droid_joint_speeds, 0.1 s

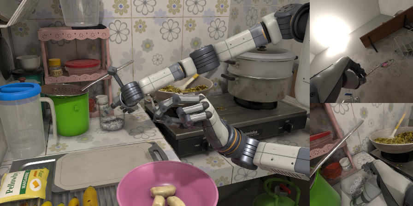R joints 59 28 -69 36 12 -85 171, 555 -472 73, 53 -53 -67, -71 -70 0, 96, tips 14 -10 123, 21 103 125, 5 97 125, -12 95 122, -28 97 106. L joints 47 25 -90 90 -81 -83 124, 533 26 249, 99 -13 -1, -2 -10 -99, 0, tips 15 -40 125, 24 -54 125, 6 -53 125, -10 -43 56, -22 -41 51. Torso joints 604. Camera 686 485 455, -28 -89 -35, -96 30 0

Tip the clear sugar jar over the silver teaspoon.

[0.03, 0.19, 0.05, 0.41, 0.01, -0.26, -0.05, 0.16, 0.000, 0.000, 0.000, 0.000, 0.000, 0.000, 0.000, 0.000, 0.000, 0.000, 0.000, 0.000, 0.000, 0.000, 0.000, 0.00, 0.02, 0.00, 0.02, -0.01, -0.01, 0.00, 1.00, 0.000, 0.000, 0.000, 0.000, 0.000, 0.000, 0.000, 0.000, 0.000, 0.000, 0.000, 0.000, 0.000, 0.000, 0.000, 0.000]
